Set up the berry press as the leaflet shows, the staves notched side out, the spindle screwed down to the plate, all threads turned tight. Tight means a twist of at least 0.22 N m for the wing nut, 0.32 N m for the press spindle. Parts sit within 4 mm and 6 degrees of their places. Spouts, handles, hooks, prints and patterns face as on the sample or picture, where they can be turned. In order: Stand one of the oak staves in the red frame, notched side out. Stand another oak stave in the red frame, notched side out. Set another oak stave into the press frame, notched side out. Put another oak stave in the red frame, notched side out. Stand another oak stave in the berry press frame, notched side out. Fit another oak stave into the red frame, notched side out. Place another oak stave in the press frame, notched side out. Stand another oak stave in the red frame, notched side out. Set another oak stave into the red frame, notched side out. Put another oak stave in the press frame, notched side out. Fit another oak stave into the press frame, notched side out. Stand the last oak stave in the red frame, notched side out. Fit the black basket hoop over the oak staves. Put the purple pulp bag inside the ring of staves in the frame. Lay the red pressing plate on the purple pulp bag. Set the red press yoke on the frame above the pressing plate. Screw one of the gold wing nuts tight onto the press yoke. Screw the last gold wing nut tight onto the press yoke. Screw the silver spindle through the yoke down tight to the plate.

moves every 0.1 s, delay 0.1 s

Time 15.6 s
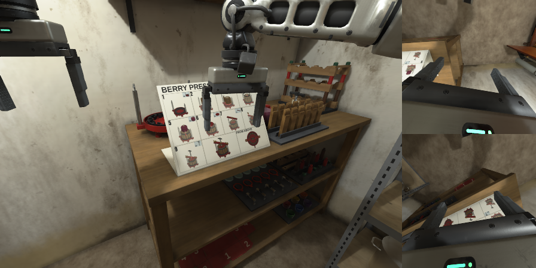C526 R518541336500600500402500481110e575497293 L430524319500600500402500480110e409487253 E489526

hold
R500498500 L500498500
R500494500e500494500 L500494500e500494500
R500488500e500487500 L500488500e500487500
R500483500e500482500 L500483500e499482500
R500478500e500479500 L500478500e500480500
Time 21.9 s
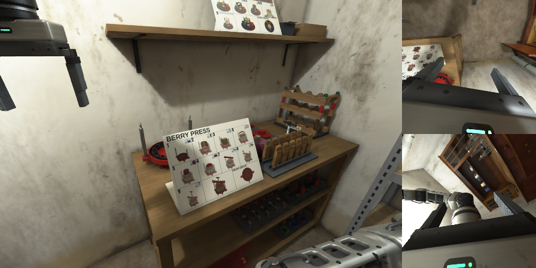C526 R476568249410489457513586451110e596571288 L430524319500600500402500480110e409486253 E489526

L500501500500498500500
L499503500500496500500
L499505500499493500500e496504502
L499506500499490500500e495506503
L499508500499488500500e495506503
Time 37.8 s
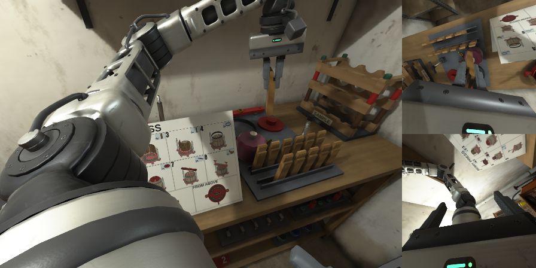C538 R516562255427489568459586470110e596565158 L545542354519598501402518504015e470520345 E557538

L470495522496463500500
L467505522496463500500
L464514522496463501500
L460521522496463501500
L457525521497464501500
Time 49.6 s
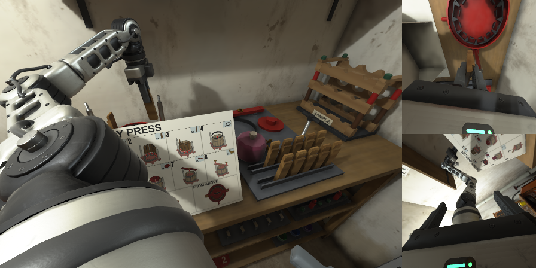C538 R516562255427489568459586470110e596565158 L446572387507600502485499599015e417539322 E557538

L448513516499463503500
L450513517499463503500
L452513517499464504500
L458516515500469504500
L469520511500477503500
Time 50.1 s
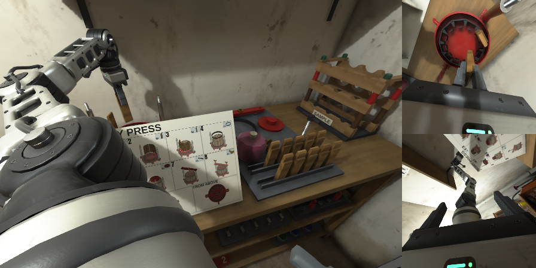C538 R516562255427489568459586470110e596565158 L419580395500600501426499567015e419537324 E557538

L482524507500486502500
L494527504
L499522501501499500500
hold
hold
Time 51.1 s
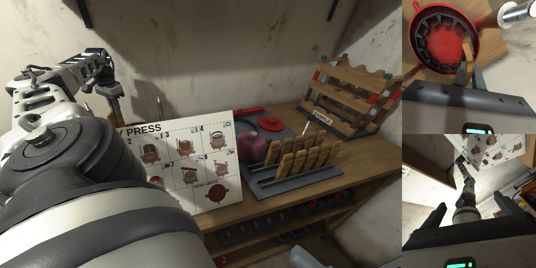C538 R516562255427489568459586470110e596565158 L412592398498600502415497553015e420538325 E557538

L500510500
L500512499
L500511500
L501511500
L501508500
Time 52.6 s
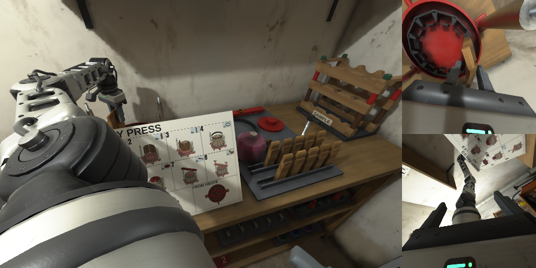C538 R516562255427489568459586470110e596565158 L412598398497600502414497552036e420539325 E557538

L502463498500502500500
L507465497499505500500
L521472491499515500500e495502496
L536478486499526500500
L546484480499533500500
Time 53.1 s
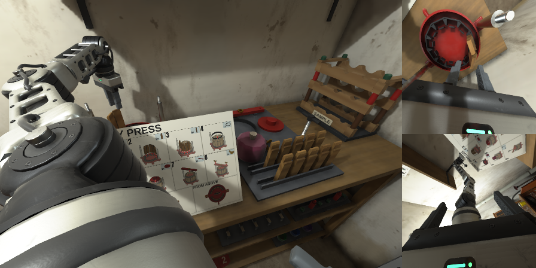C538 R516562255427489568459586470110e596565158 L418581395498600502424498565036e418538322 E557538

L551488478499537500500
L554490478499538500500
L555492478498539500500
L556493480498539500500
L557494482498539500500
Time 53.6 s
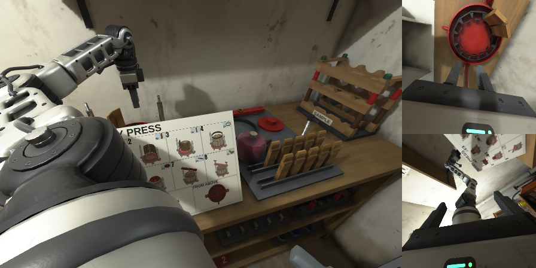C538 R516562255427489568459586470110e596565158 L446574384498600501483498598036e416537321 E557538

L558495485499539499500
L559496488499538499500
L561497491499538500500
L563498494499538500500
L564499498499538500500
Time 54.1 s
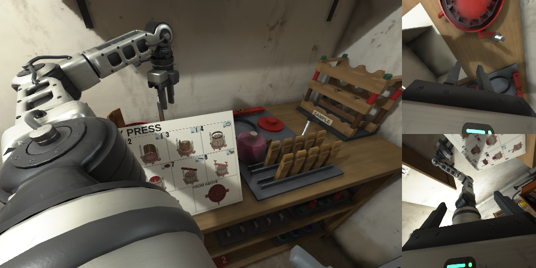C538 R516562255427489568459586470110e596565158 L478572377499600500552500585036e428534332 E557538

L564501500500538500500
L564503499500538500500
Re500500499 L562504496499538500500e545492519
L560507491499538500500e544492515
L558508487500538499500e541495511
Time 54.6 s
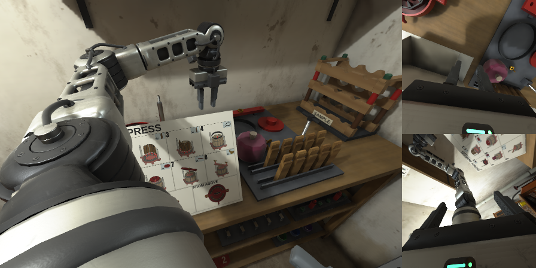C538 R516562255427489568459586470110e596565157 L512573375498600500595502530036e452530343 E557538

L555511482500538499500e540497508
L553512478500538499500
L551514473500538499500
L549516470500538499500
L547517467500538499500
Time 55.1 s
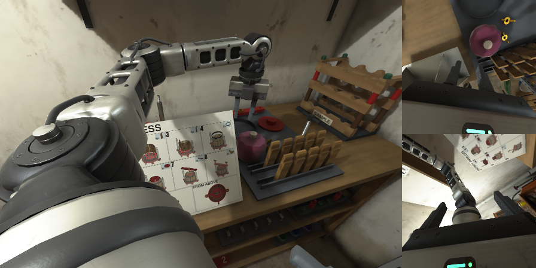C538 R516562255427489568459586470110e596565158 L541580363499600500592501460036e474530346 E557538

L546518464500538500500
L545518462500538499500
L542518463500536499500
L535515469500530499500
L527511476500523499500
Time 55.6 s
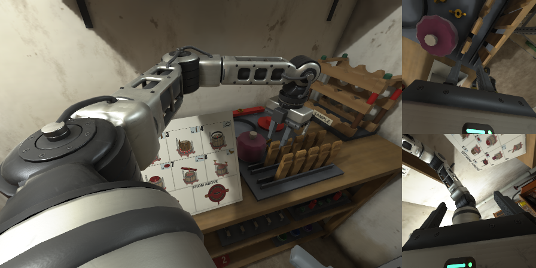C538 R516562255427489568459586470110e596565158 L565590344500600500545500411036e494533343 E557538

L514506487500513500500
L504502496500504500500
hold
hold
hold
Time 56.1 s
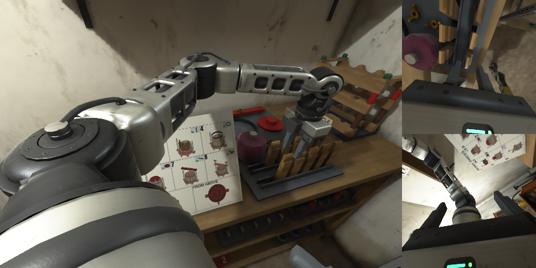C538 R516562255427489568459586470110e596565158 L570592339500600500530500405036e498534341 E557538

hold
L500515500
L500531500
L500538501
L501533501
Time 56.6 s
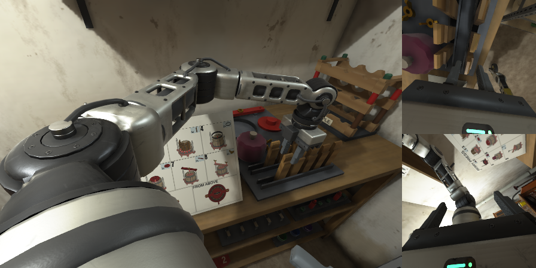C538 R516562255427489568459586470110e596565158 L570602339500600500530500405036e498539341 E557538

L501519500
L500506499
hold
hold
L500500500500500500464
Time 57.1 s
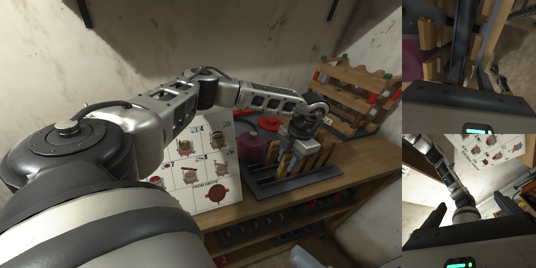C538 R516562255427489568459586470110e596565158 L570607339500600500530500405036e499541341 E557538

hold
L500500500
hold
L500498500
L500485501
L498471502500498500500
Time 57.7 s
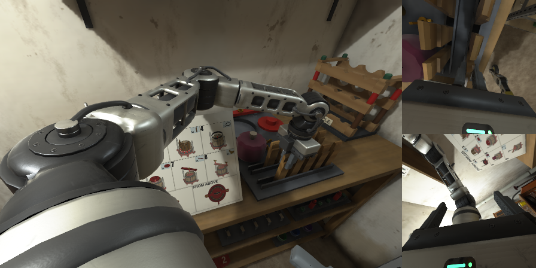C538 R516562255427489568459586470110e596565158 L570607339500600500530500405015e498540341 E557538

L487463508500491500500
L475461516500484500500
L463463524499476500500
L455466530499470501500
L450468532500468501500
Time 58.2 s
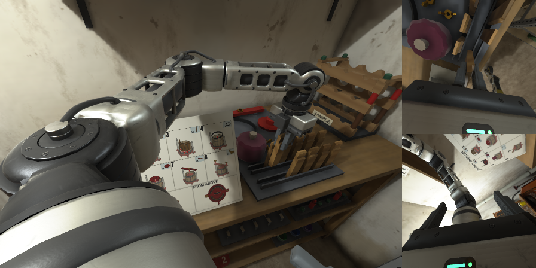C538 R516562255427489568459586470110e596565158 L555585349500600500561500421015e483532345 E557538

L450468533500468501500
L450471534500467501500
L449474535500466501500
L449478537500465501500
L448482539500464501500
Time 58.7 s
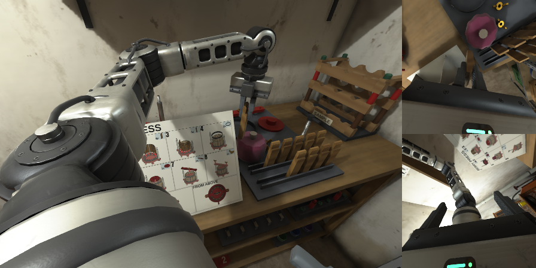C538 R516562255427489568459586470110e596565158 L531571366500600500594500465015e461529345 E557538

L449487541501464501500
L449492543501464501500
L449497544501463501500
L449502545501463501500
L449506542502463501500e491499497
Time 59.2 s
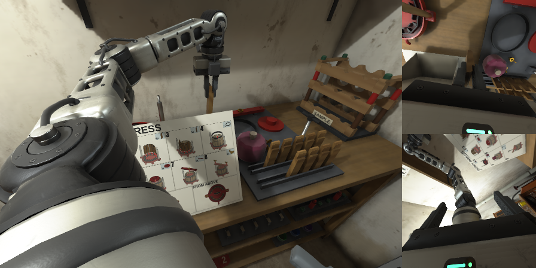C538 R516562255427489568459586470110e596565158 L503567389499600499594501533015e451530343 E557538

L447509538502462501500e491499497
L443511531502462500500e487502496
L439512525502462500500e484503493
L437513517503462500500
L436513509503462500500
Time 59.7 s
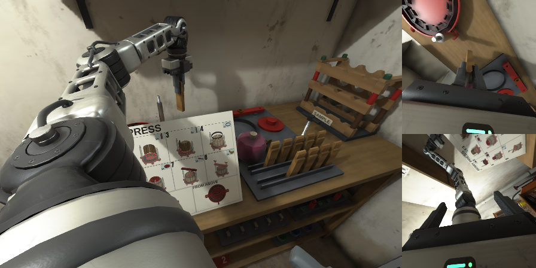C538 R516562255427489568459586470110e596565157 L472572406498600501549500587015e443531340 E557538

L435514502502463500500
L435514497502464500500
L434515494502465500500
L436515493502466499500
L443518493502470499500
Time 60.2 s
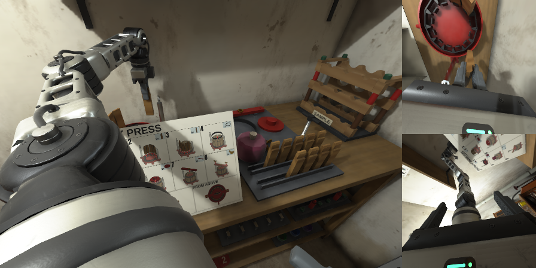C538 R516562255427489568459586470110e596565158 L437580406497600504483496598015e428534332 E557538

L453521494502475499500e487506489
L470523497501484500500e493506494
L488523499501493500500e498504497
L497514500e500502500
L500504500
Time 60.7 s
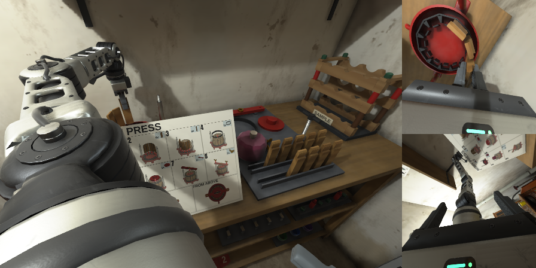C538 R516561255427489568459586470110e596565158 L419591404497600505452494588015e424535329 E557538

hold
hold
L500505500
L500510500
L501512500
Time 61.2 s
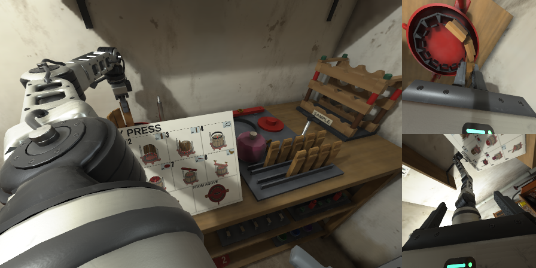C538 R516562255427489568459586470110e596565158 L419593404497600505453494588015e424536329 E557538

L501511499
L501511500
L500510499
L500506499
hold
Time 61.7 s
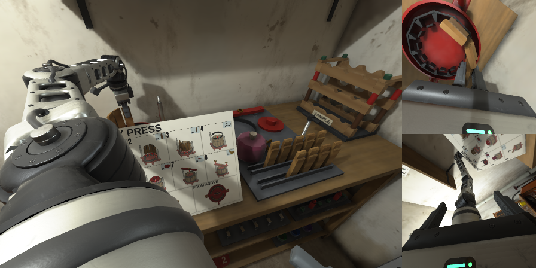C538 R516562255427489568459586470110e596565158 L419599404496600506453493588015e424536329 E557538

hold
L500503499499500500521
hold
hold
hold
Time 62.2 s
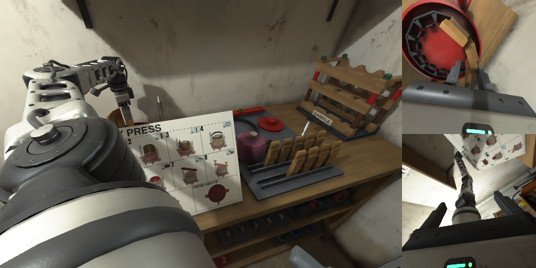C538 R516562255427489568459586470110e596565157 L419599404496600505453493588036e425536329 E557538

L501496500
L501482501
L500468500
L502463500500502500500
L508466501500505500500
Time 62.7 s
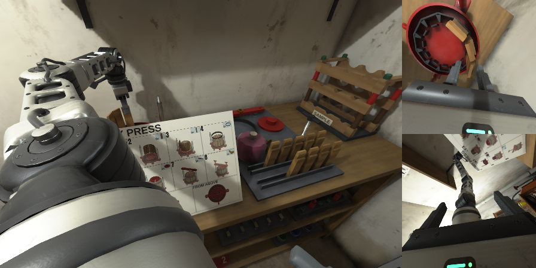C538 R516562255427489568459586470110e596565158 L420588404497600505453494588036e424535329 E557538

L526473506499515500500
L545481510499526500500
L559488512499533500500
L564492513499537500500
L566495512500538500500
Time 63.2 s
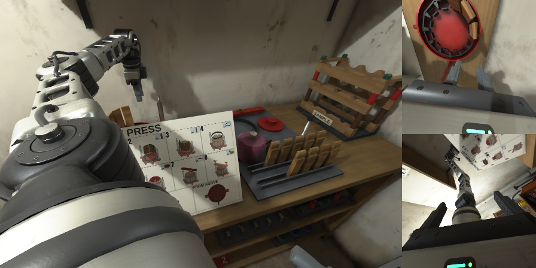C538 R516562255427489568459586470110e596565158 L444578409499600505500495600036e434533335 E557538

L566497509500538500500
L566498504500539500500
L565500500500539501500
Re500500500 L565502494500539501500e525496509
L564504488500539501500
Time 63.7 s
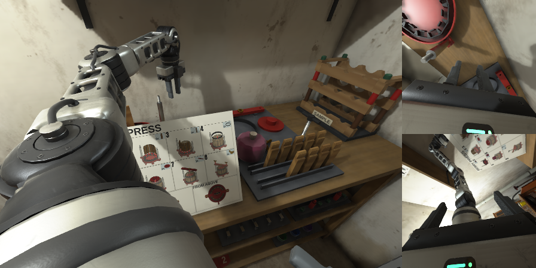C538 R516562255427489568459586470110e596565157 L480578410501600504567496574036e449531342 E557538

L563506483500538501500
L562509478500538501500
L560510473500538501500
L559509469500539501500
L557509466500539501500
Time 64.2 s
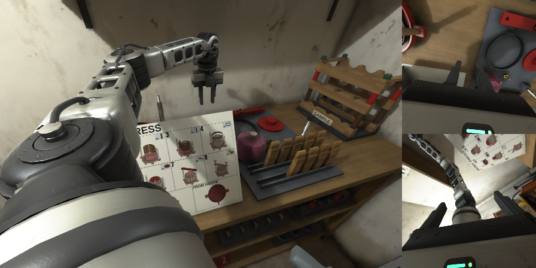C538 R516562255427489568459586470110e596565158 L513583397501600503599498511036e460532345 E557538

L556510464500538501500
L554510462500538501500e527500502
L553509461499539501500e529500500
L551509459499539501500e530500499
L550509458500538501500
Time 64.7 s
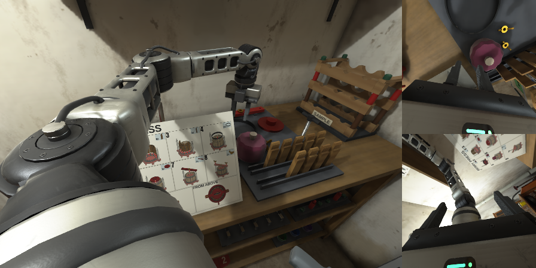C538 R516562255427489568459586470110e596565158 L542588376500600501581501442036e476533346 E557538

L549508457500538500500
L546509458499537500500
L539508465499531500500
L529505473499523500500
L516502486500513500500
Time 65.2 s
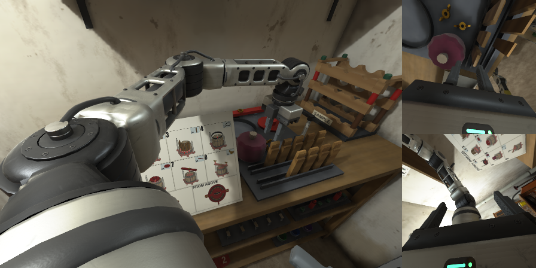C538 R516562255427489568459586470110e596565158 L564592356500600500533500406036e493534343 E557538

L505501496
hold
L499500500
hold
L500502500
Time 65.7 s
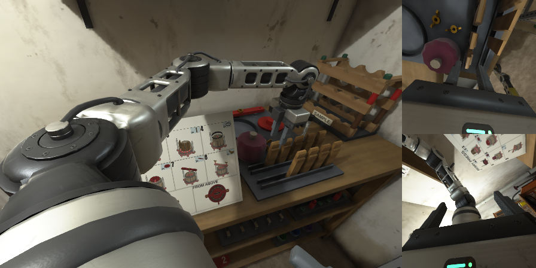C538 R516562255427489568459586470110e596565158 L565592355500600500530500404036e494535343 E557538

L500515501
L500530500
L500536500499500500500
L500533500
L500520500
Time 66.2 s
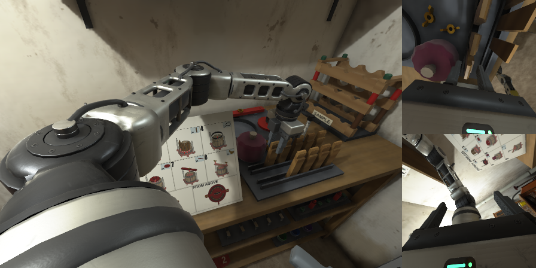C538 R516562255427489568459586470110e596565157 L565606355500600499530499405036e495540342 E557538

L500507499
hold
hold
L499500501500499500464
hold
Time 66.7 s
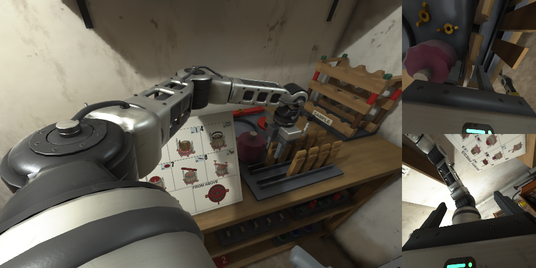C538 R516562255427489568459586470110e596565158 L565608355500600499530499405025e495541342 E557538

L500500500
hold
L500497500
L500484500
L500468501500498500500
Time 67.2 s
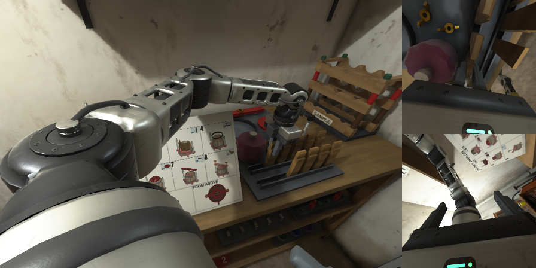C538 R516562255427489568459586470110e596565157 L565605355500600499531499405015e494540342 E557538

L497454506500489500500
L493446513500479500500
L490443519500470500500
L488444522500464501500e497475500
L481448525499462501500e493475500
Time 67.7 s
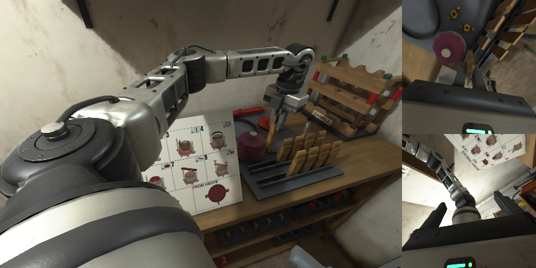C538 R516563255427489568459586470110e596566157 L560575363500600499572500431015e492529343 E557538

L473453528500462500500
L461464531500464500500
L451474533500467500500
L445485533500471499500
L442493532500475499500
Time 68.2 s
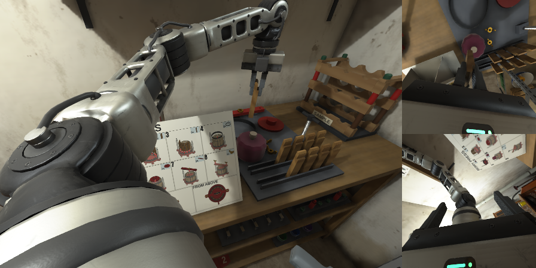C538 R516562255427489568459586470110e596565158 L539559379501600500598499481015e477522345 E557538

L441499530500479499500
L440503529500482500500
L440506529500483500500
L440506529501483499500
L440506529501482499500
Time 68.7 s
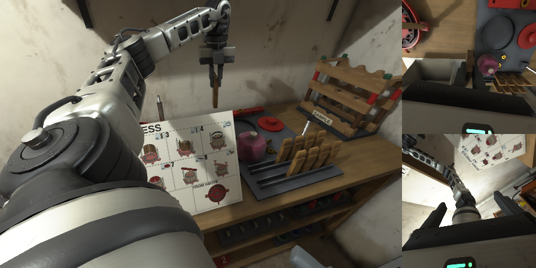C538 R516562255427489568459586470110e596565157 L507561395503600500599497517015e458526344 E557538

L440507527500481499500
L439509525500480499500
L438511522500478500500
L437513518500475500500
L437516514500471500500
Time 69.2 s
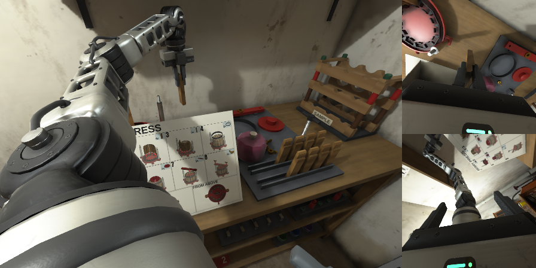C538 R516562255427489568459586470110e596565157 L474566408504600502584495555015e447529341 E557538

L437519508500467501500
L438522502501465501500
L441524496501463500500
L444526492501463500500
L451528491501466500500
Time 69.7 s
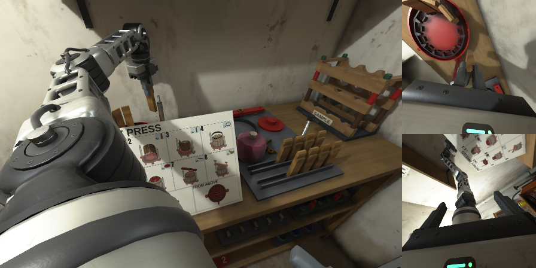C538 R516562255427489568459586470110e596565158 L441578408502600505532495594015e432533335 E557538

Re500500500 L459530492501470500500e481509487
L474529495500481500500
L489525498500492500500
L497515500
L500505500
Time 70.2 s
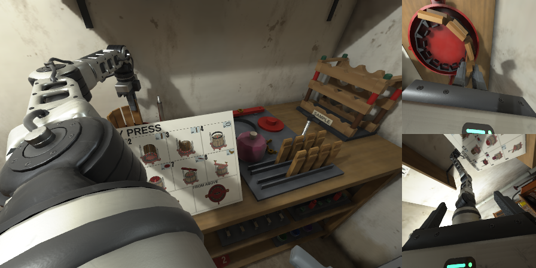C538 R516562255427489568459586470110e596565157 L428592406500600506502494600015e427536331 E557538

hold
hold
L500504500
L501509500
L501511500
L500511500501500500500
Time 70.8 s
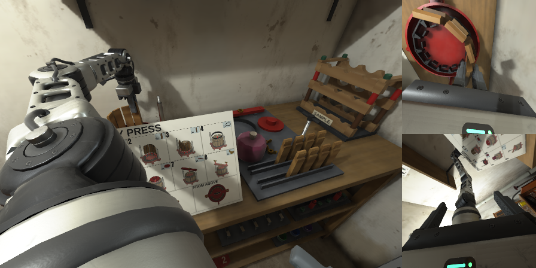C538 R516562255427489568459586470110e596565158 L429595406500600506503494600015e427536331 E557538

L500510500
L500510500
hold
L500502500
hold
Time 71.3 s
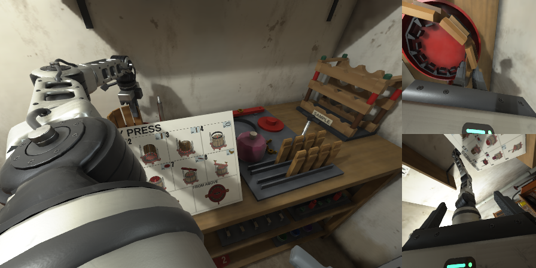C538 R516562255427489568459586470110e596565158 L429599406500600507503493600015e427536331 E557538

hold
L500502499500500499521
hold
hold
hold
L500490500
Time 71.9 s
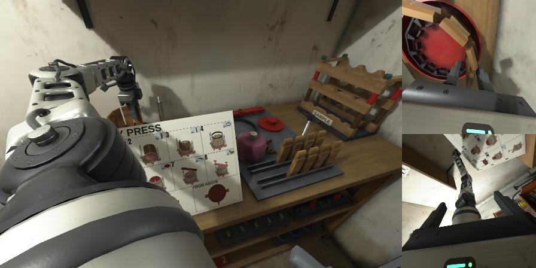C538 R516562255427489568459586470110e596565157 L429599406501600507503493600036e426536330 E557538

L500474501
L501465501
L504465500500502501500
L516471502500508501500
L534479506499516501500
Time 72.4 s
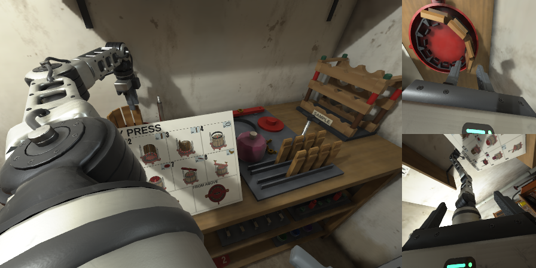C538 R516562255427489568459586470110e596565158 L430585406501600507505493600036e427535331 E557538

L550488508499523502500
L560495509499528502500
L564499509499531502500
L565500508500532502500
L565501504500532502500
